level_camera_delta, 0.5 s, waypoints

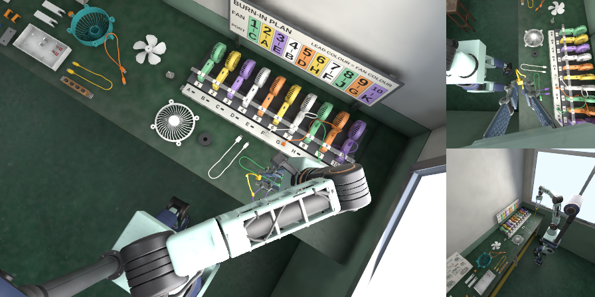R 95 792 82, -41 90 14, 32 -1 95, 15. Base. Camera 1232, -1 98 20, 100 1 0

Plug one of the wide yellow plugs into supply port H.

R500500500500500500486 B500500500
